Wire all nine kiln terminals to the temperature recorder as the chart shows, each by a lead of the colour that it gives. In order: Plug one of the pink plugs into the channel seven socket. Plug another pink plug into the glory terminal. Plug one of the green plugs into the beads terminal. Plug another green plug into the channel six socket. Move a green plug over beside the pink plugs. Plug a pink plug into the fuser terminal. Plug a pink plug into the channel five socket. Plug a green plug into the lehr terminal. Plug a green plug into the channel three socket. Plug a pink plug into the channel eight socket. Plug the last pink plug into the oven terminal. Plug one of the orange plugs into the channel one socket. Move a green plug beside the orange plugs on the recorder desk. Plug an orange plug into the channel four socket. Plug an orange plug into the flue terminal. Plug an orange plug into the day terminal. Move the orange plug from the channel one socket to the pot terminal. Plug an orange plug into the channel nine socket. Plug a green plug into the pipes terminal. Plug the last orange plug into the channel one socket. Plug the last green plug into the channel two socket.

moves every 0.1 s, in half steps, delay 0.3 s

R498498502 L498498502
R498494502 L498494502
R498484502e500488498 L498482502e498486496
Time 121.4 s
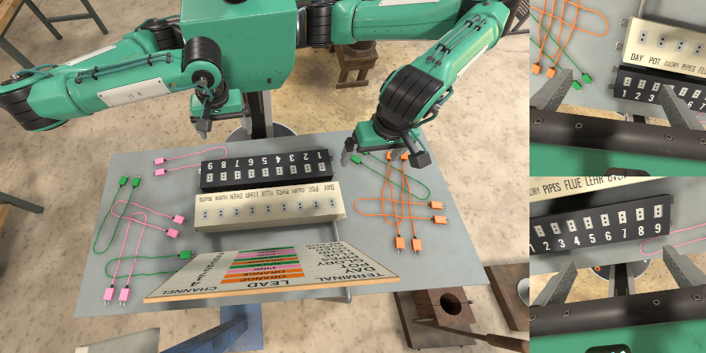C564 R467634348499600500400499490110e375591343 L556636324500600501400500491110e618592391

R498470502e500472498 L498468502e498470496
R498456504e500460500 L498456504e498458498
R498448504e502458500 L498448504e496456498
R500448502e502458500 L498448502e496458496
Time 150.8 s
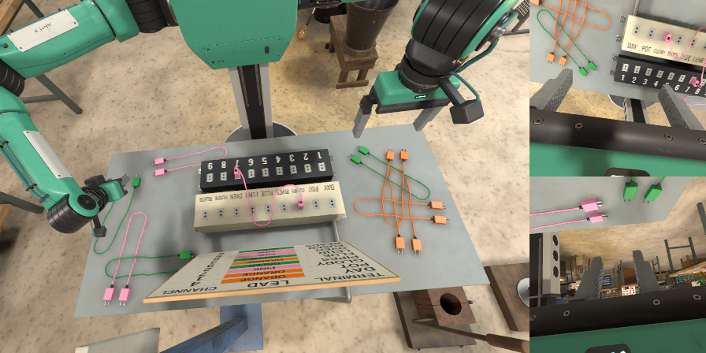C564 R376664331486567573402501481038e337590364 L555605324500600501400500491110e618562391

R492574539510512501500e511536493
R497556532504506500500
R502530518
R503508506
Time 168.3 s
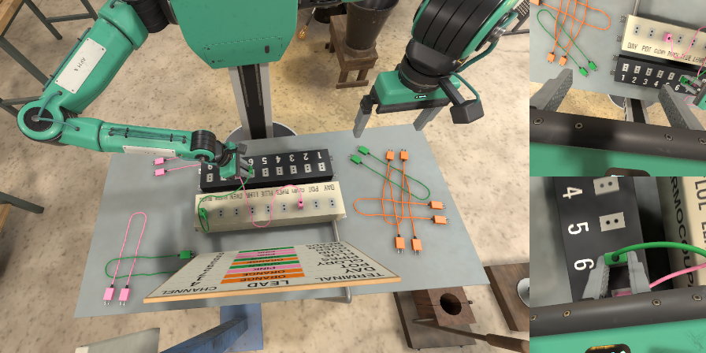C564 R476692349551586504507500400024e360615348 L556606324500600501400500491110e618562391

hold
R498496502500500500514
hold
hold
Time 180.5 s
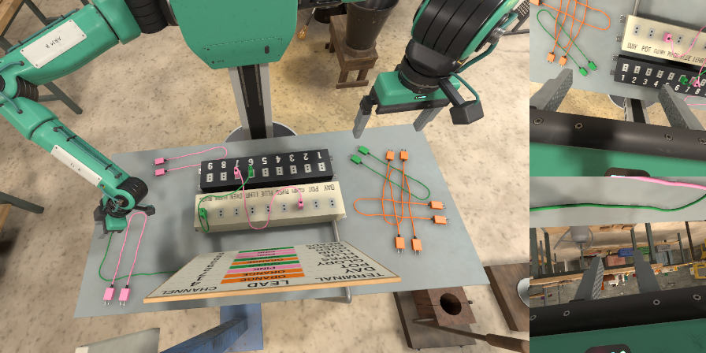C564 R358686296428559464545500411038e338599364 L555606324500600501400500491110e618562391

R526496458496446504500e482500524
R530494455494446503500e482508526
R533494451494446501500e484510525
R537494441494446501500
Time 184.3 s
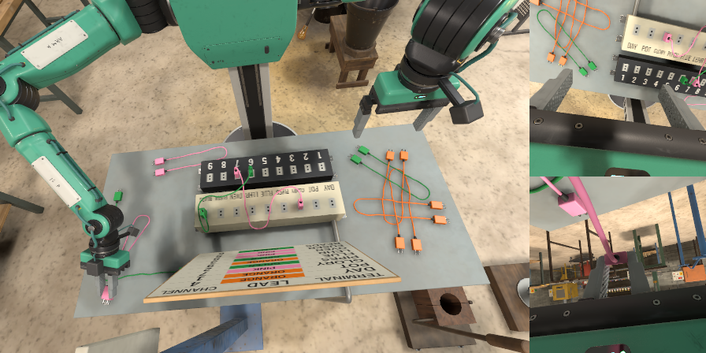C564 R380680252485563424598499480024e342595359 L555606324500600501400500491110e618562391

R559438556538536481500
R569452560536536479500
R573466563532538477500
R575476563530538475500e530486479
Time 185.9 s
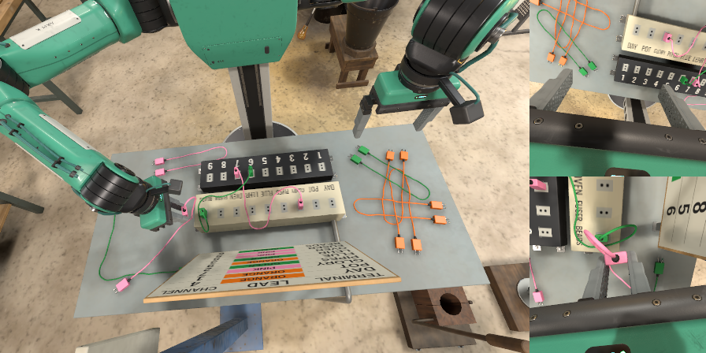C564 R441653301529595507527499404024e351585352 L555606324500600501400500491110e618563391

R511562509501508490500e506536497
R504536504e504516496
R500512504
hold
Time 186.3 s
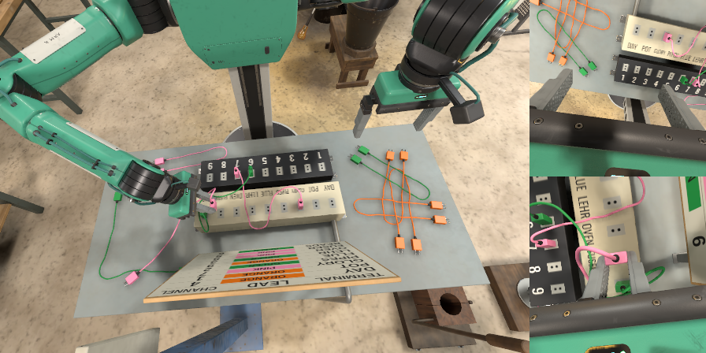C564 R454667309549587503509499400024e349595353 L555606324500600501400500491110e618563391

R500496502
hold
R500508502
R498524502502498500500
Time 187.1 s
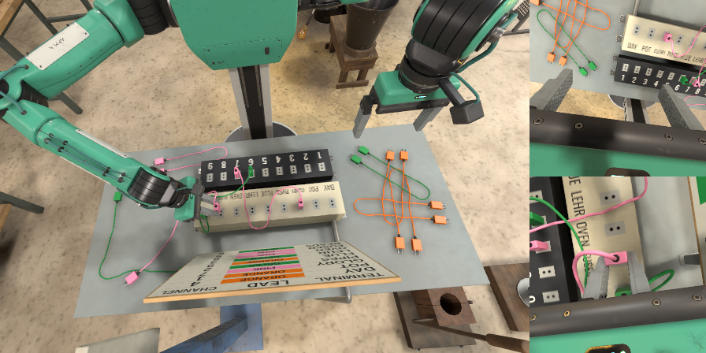C564 R454675309550586504508500400024e349599352 L555606324500600501400500491110e618563391

R500506504
R500510502
R500514502
R500518502
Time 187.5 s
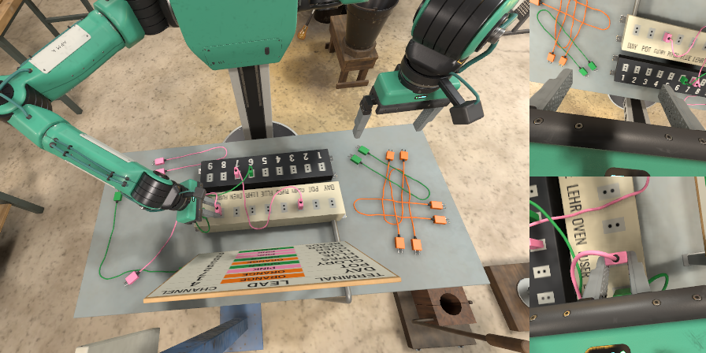C564 R454678309550586504508500400024e350601352 L555606324500600501400500491110e618563391

R498524502
R498524502e509506495
R498526502500500502500e511504493
Re509508495
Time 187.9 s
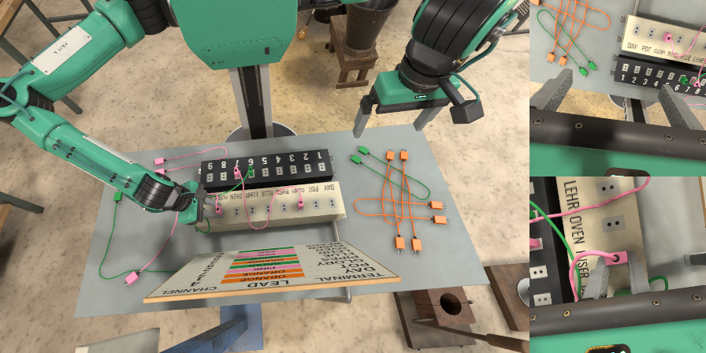C564 R454680309550586504508500400024e350602352 L555605324500600501400500491110e618563391

R500512502
R500502502
R500498502
R500496504
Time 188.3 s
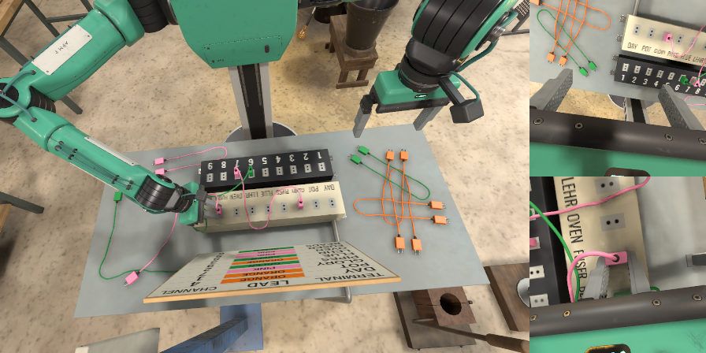C564 R454682309551586504509500400024e351602352 L555606324500600501400500491110e618562391

hold
hold
R498496502500500500514
hold
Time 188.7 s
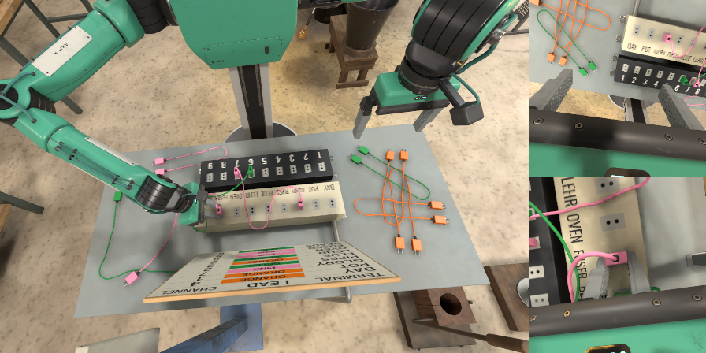C564 R455682309550587504508500400024e351602352 L555606323500600501400500491110e618562391

hold
R500498502
R494486501
R482462498500500502500
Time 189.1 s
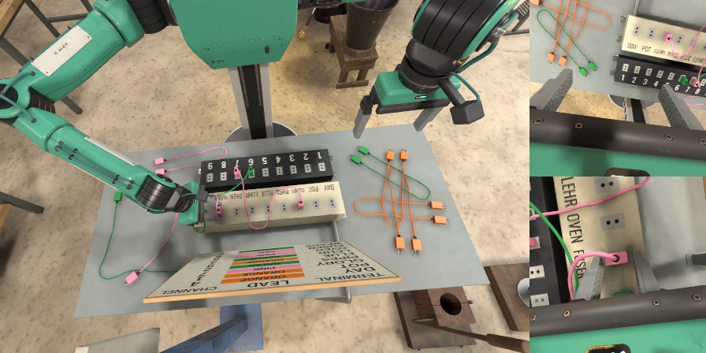C564 R454682309550587504508500400038e351602352 L555605324500600501400500491110e618562391

R468438495499496510500
R454420494498490524500e496440500
R441418487495484536500e507426495
R432428474492482541500
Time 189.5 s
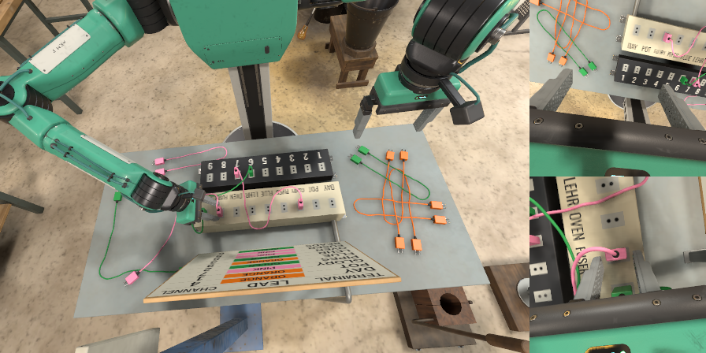C564 R452678309549587504508500400038e349600353 L555606324500600501400500491110e618562391

R425446463492482545500
R418464454490480547500
R416480452488480547500e530460483
R416488450486482547500e528466484
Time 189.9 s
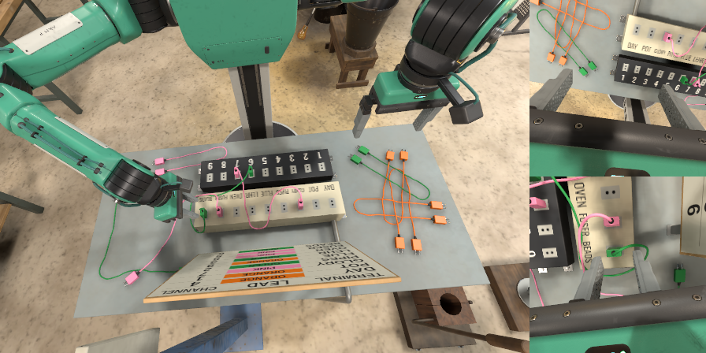C564 R440661305527596504519499402038e349587353 L555606324500600501400500491110e618563391

R418496450484480547500e528474484
R420506451482480547500e528482484
R422514451480480546500
R426524451478480544500
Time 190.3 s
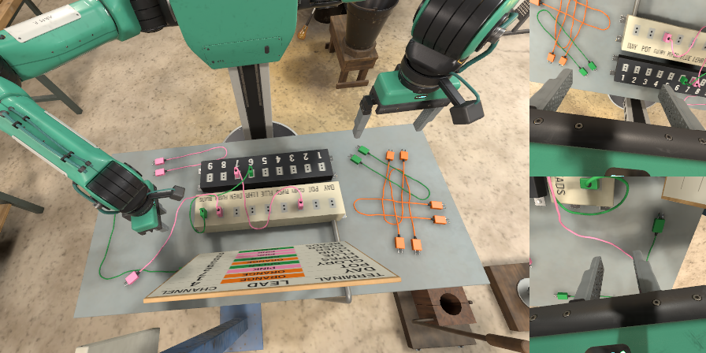C564 R422656294492600496533499406038e353578351 L555605324500600501400500491110e618562391

R432538454476480544500
R441552461476480542500e520538480
R449564463474480540500e512572481
R455576464472480540500e512584483
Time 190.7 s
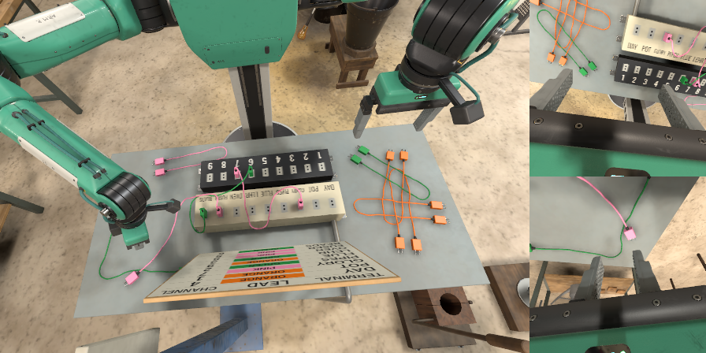C564 R405659283462590479548500412038e357575349 L555606324500600501400500491110e618562391

R459582466473482536500e515590485 Le498502496
R465582469475484530500e517588489
R470576475480488522500e512584497
R476564482489492513500e512566499
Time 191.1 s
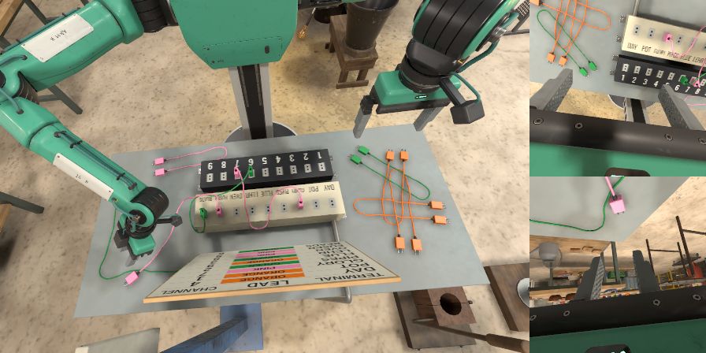C564 R394671275444572459559500419038e360588345 L555605324500600501400500491110e618562391

R485542489
R494518495498498502500
hold
hold
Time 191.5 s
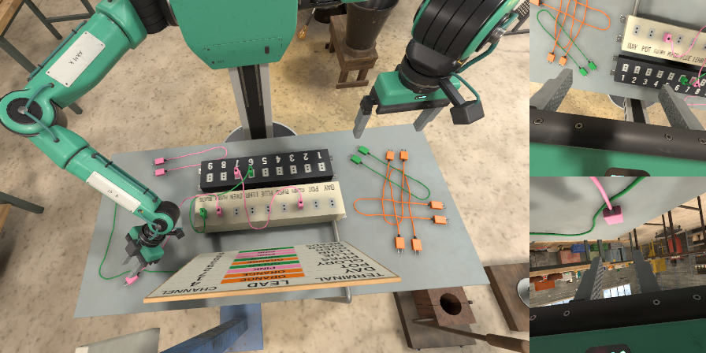C564 R386689267436551443567500425038e362604344 L555605324500600501400500491110e618562391

hold
R492518495500498500500
R487536489
R485540487500498500500
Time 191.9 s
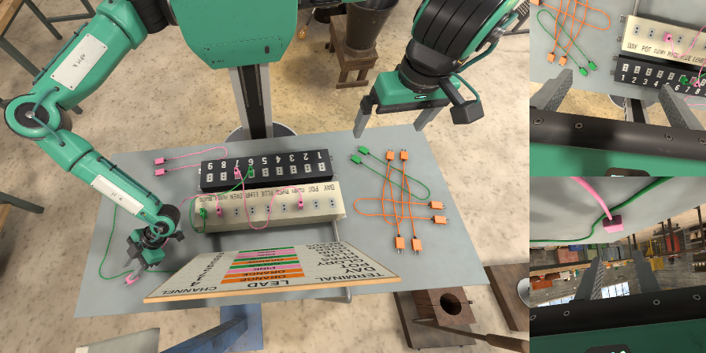C564 R386692266436550442567500426038e363606344 L555606324500600501400500491110e618562391

R487534489
R489526493
R492520495
R496512498
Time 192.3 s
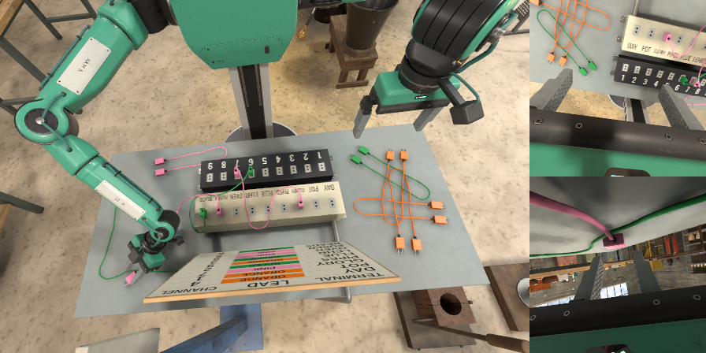C564 R383700264437550441568500427038e365610344 L555606324500600501400500491110e618562391

R498504500
R498504500
hold
hold
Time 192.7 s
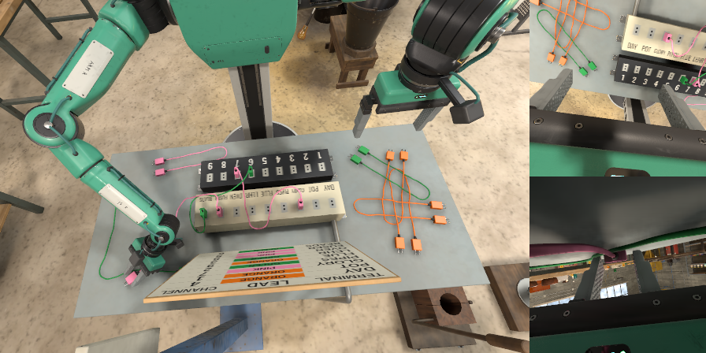C564 R382703263437550441568500427038e366613344 L555605324500600501400500491110e618562391

R498504502498498498462
hold
R498504502500500498500
hold
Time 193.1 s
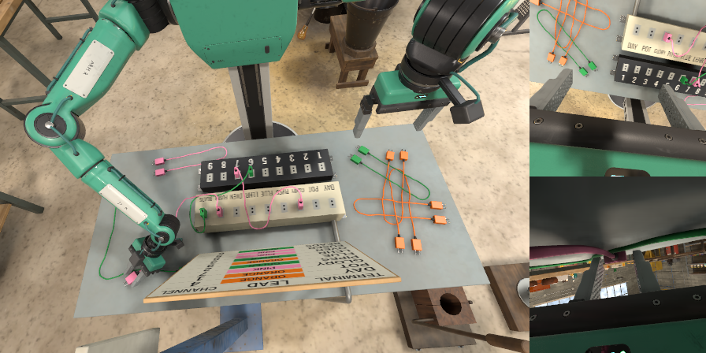C564 R382703262436550441568500427037e366614344 L555606324500600501400500491110e618562391

hold
hold
R502474502
R504442504502500496500
R509410511507504491500e471440505
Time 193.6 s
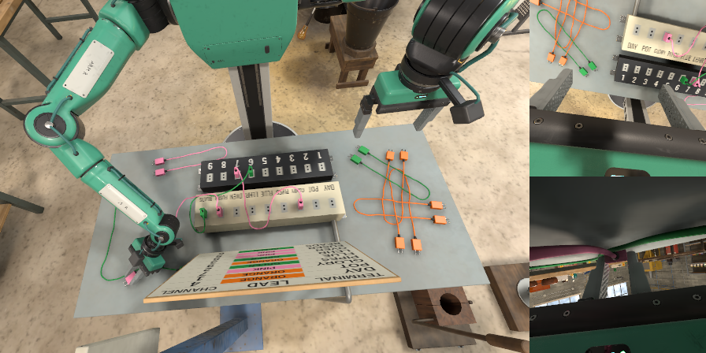C564 R382703262437550441568500427024e366614344 L555606324500600501400500491110e618562391

R520394524511508487500e471430507
R537388537516512481500e475434510
R550394549518514478500e479442510
R565408558520514476500e489452507 Le496504496
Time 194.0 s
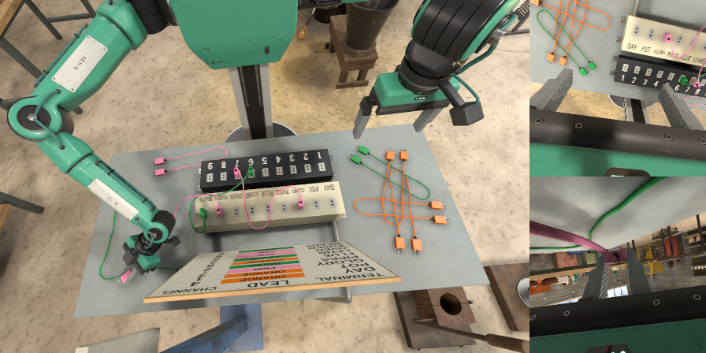C564 R383692263438554443568500426024e361606345 L555606323500600501400500491110e618563391

R576424567520514474500e496464504
R585436576521516470500e504472498
R591448583521518468500
R597456583521518466500
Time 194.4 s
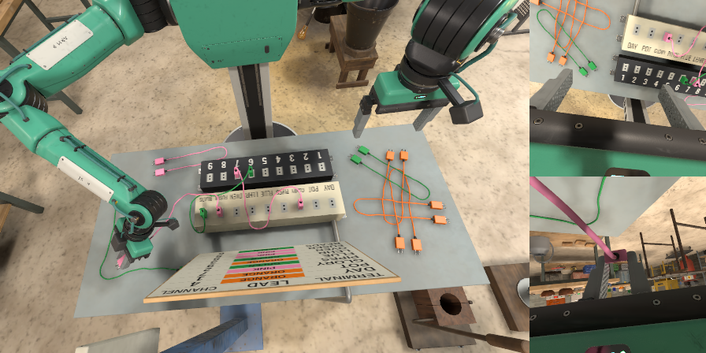C564 R394670273444570456561499421024e356592348 L555606324500600501400500491110e618562391

R599464585521516466500
R601470585521516464500
R601474585519518464500e515506489
R601478585517518463500e515506489
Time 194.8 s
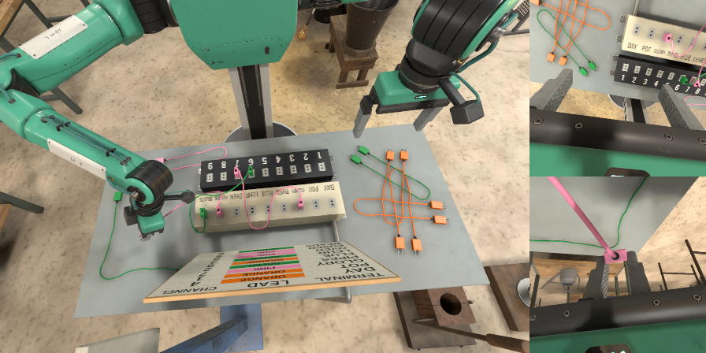C564 R413658290458587474550498414024e356588348 L555605324500600501400500491110e618563391

R603482586516518461500e513512491
R607486588516518461500e511522491
R607488586514516461500e515526489
R605492584512516461500e515524489
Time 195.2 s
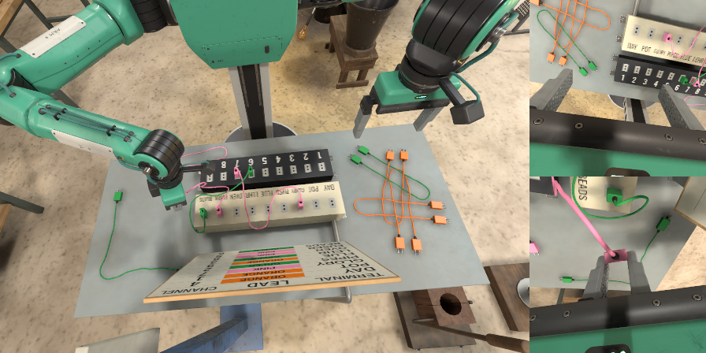C564 R435652309481598490539498408024e358588346 L555605324500600501400500491110e618562391

R607500586512516461500
R607512586509514463500
R603526582507514465500
R590554572505514466500
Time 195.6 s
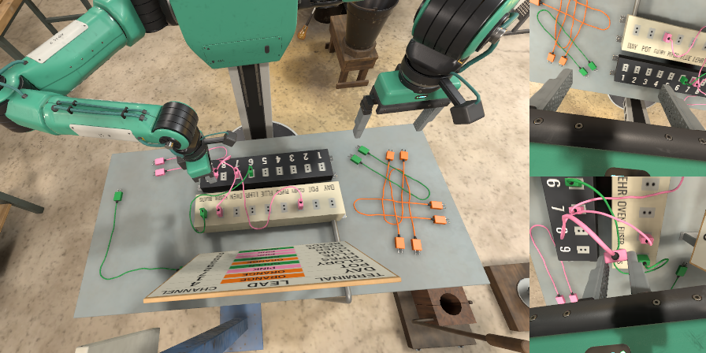C564 R458649327509600500526498403024e361593344 L555606324500600501400500491110e618562391

R575582559505514468500
R549596539504512474500e507586513
R528600525502508478500e494578522
R511586513501504486500
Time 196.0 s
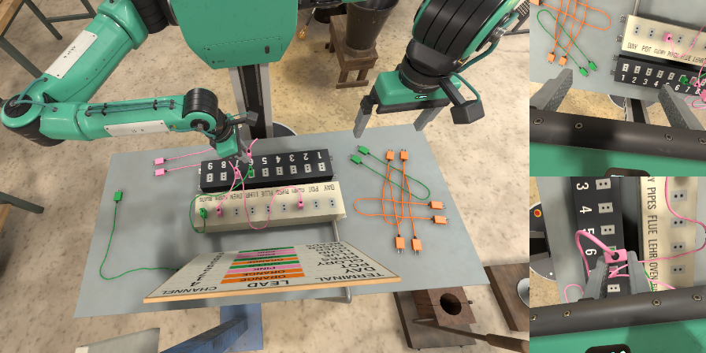C564 R480656344535594503515498401024e368605341 L556606324500600501400500491110e618562391

R503568508501502494500
R500536504
R500512504
R500500502
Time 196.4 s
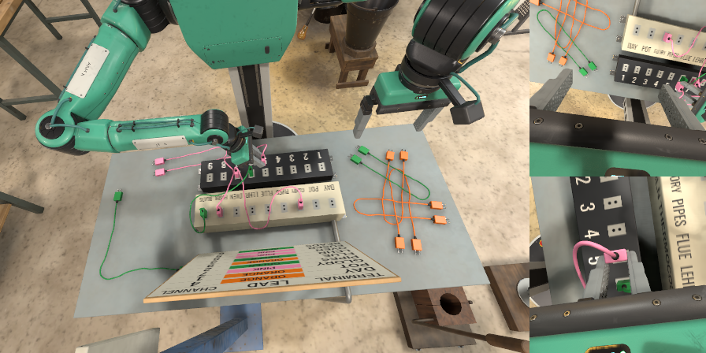C564 R488676350549587503508499400024e368621345 L555606324500600501400500491110e618562391

hold
hold
hold
hold
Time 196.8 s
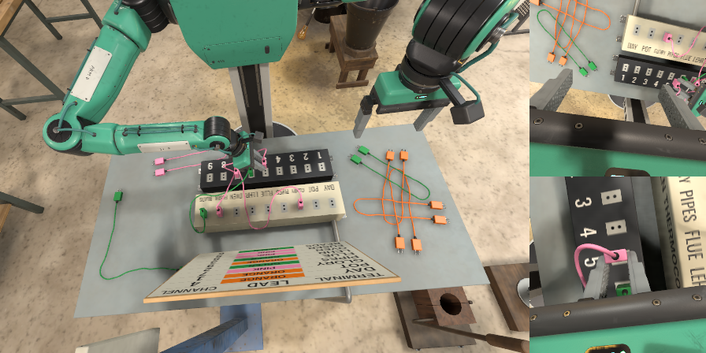C564 R488681350550587503508498400024e368624346 L556606324500600501400500491110e618562391

hold
hold
hold
hold
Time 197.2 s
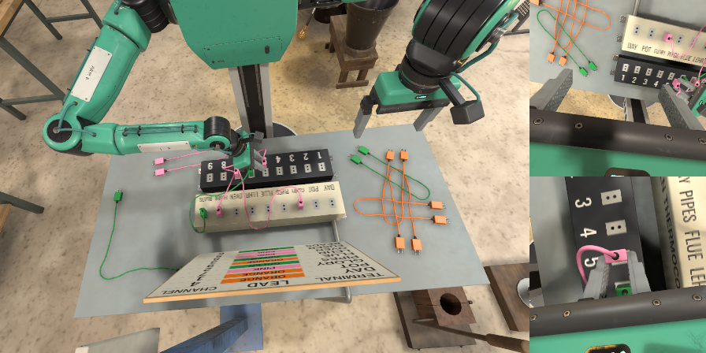C564 R488681350550587503508498400024e368624346 L555606324500600501400500491110e618562391

hold
R498516500502502498500
R498532498
R498526500502502498500
R498512502
R498508502
R498508502
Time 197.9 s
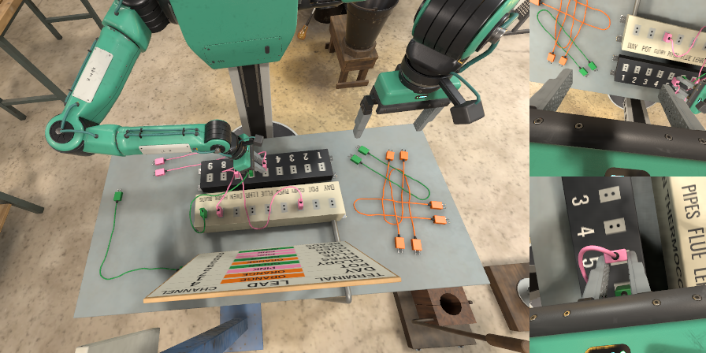C564 R488685349550586503507500400024e368626347 L556606324500600501400500491110e618562391

R500510502
R500512502
R498516502
R498520502
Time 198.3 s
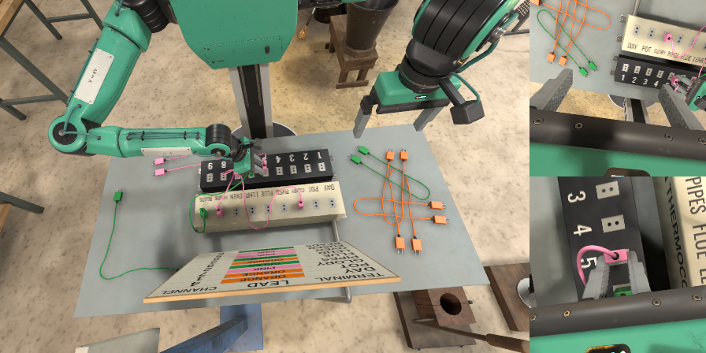C564 R488688349551586503506500400024e368628347 L555606324500600501400500491110e618562391

R498524502
R498526502
R498524502
R498516502
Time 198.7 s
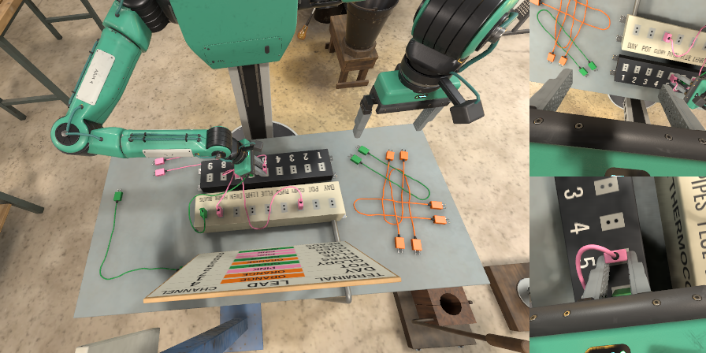C564 R488690349552586503507500400024e368629348 L555605324500600501400500491110e618562391

R498506502
R498498502
R498496502
hold
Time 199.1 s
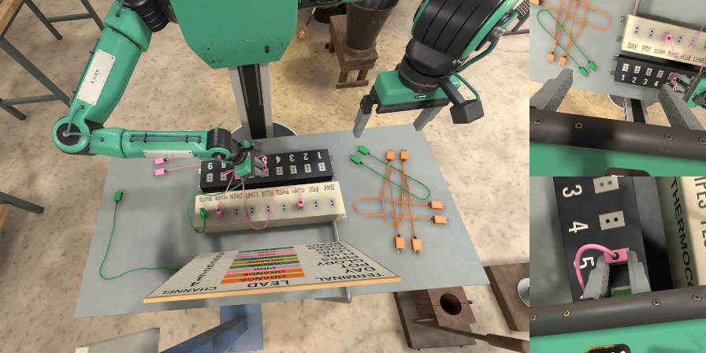C564 R488692349552585503507500400024e368630349 L555606324500600501400500491110e618562391

hold
hold
R498496502498500500514
hold
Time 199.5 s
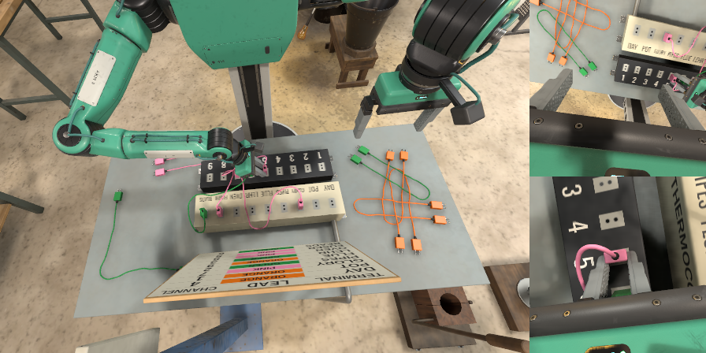C564 R488692349551586504507500400024e368630348 L556606324500600501400500491110e618562391

hold
hold
R498494502
R488474501502502500500
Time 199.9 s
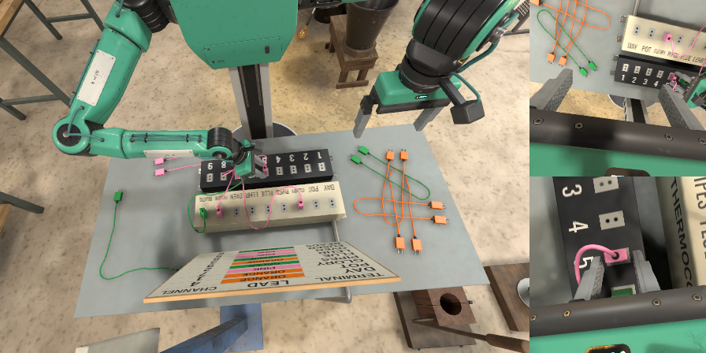C564 R488691349551586503507499400038e368630348 L555605324500600501400500491110e618562391

R474448498502508502500
R461428492501522508500e474450496
R453416488501534516500e481446492
R449416481502542520500e487446491
R448422477504546522500
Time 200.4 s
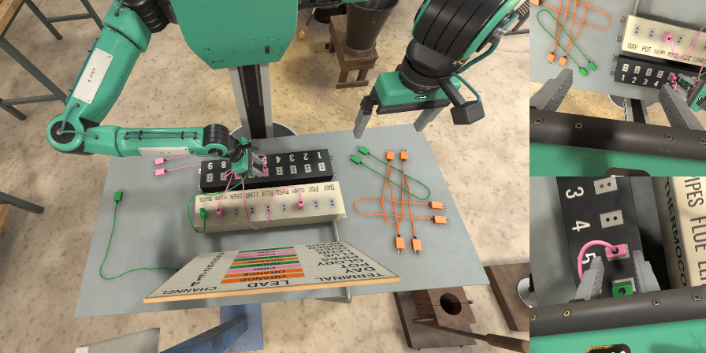C564 R486687349551586503505500400038e365627348 L556606324500600501400500491110e618562391

R446432471508548523500
R447440467510548521500
R445452461510548521500
R444462457512548521500
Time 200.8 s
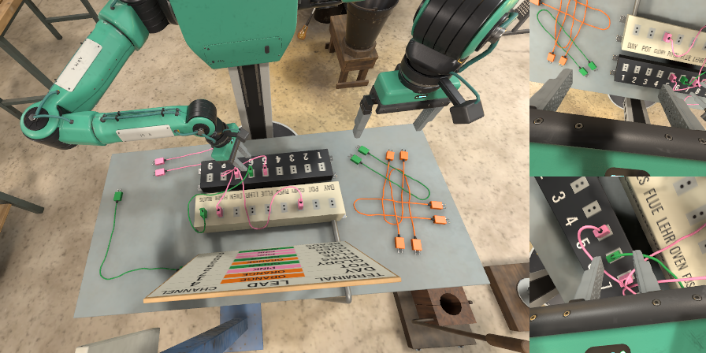C564 R475668345536593491474500403038e361614347 L555606324500600501400500491110e618562391

R446470455514548519500
R446476455516548518500e494472499
R446482457517548516500e494478501
R447486459519548514500e496482502
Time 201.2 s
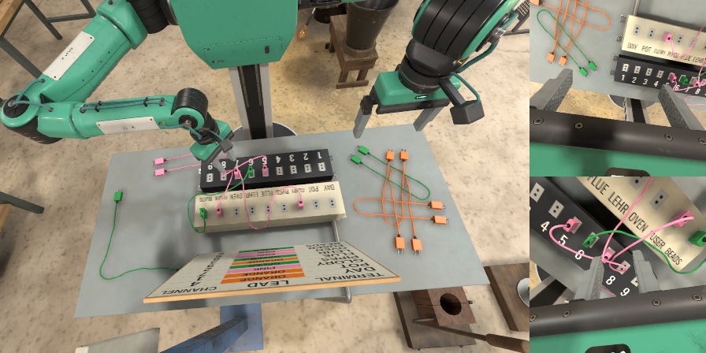C564 R463657336517598488440501420038e360605346 L555606324500600501400500491110e618562391

R449490459521548512500e496488502
R451492459521548512500
R453492462521546510500
R453492462522546506500
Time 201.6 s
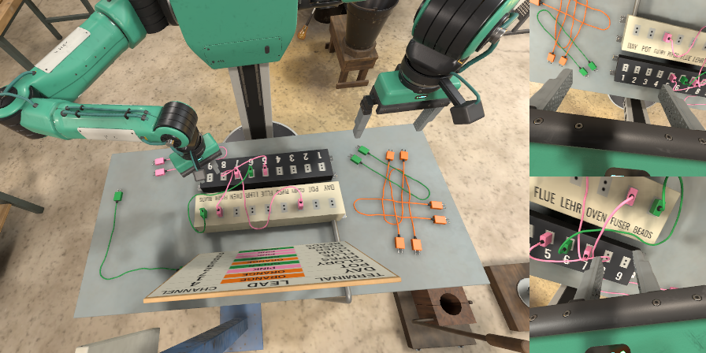C564 R451653326502600499415501447038e358600346 L555606324500600501400500491110e618562391

R455494462522548504500
R455496462522548502500
R457500462522548500500
R459500462522548498500
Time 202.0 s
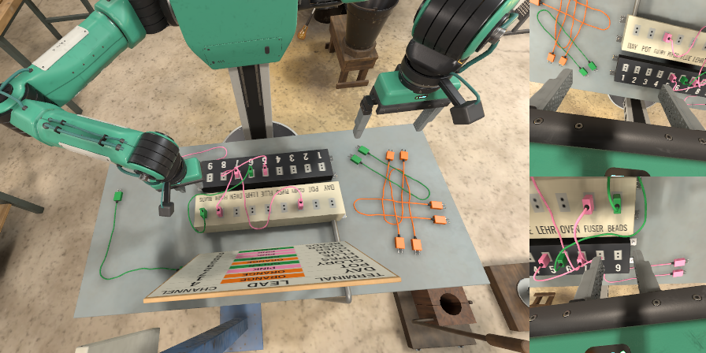C564 R441651316498599516402501481038e357600347 L555606324500600501400500491110e618562391

R459500462522546496500
R461500460521546494500
R462504458519548492500e493506505
R462506458519548490500
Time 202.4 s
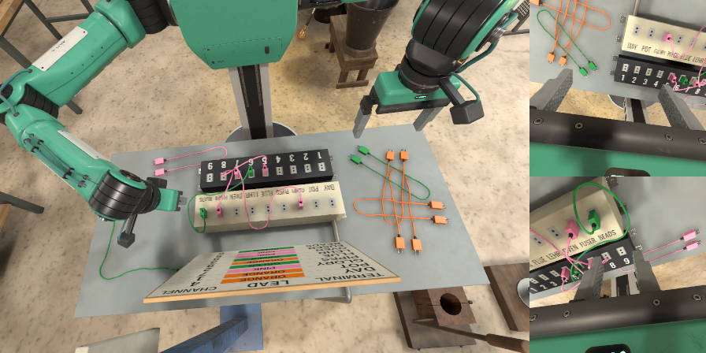C564 R431651307507594533402501519038e355601349 L555606324500600501400500491110e618562391

R462506456517546487500
R462510454517546486500
R462514454516548483500
R462518452514548483500
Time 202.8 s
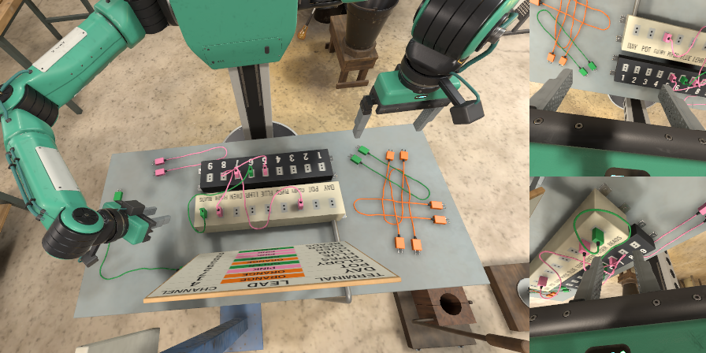C564 R423652297527587542416500554038e353603351 L555605324500600501400500491110e618562391

R464528453512548483500
R470538453512548481500
R482550456508546479500
R494564459506548478500e501544510
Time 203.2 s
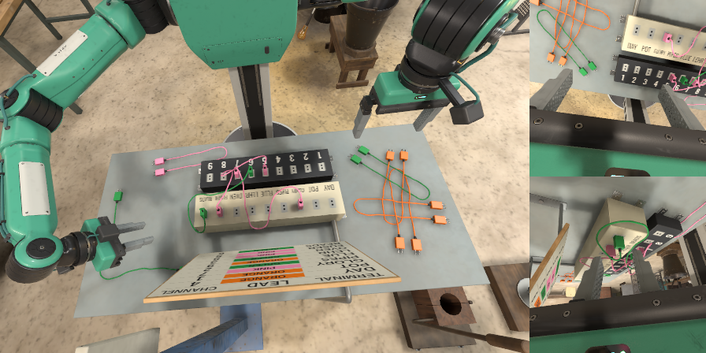C564 R414655286552576538440500580038e351608353 L555606324500600501400500491110e618562391

R509572467504548478500e499548516
R520580474502546478500
R530582481500542480500
R537582485500538482500
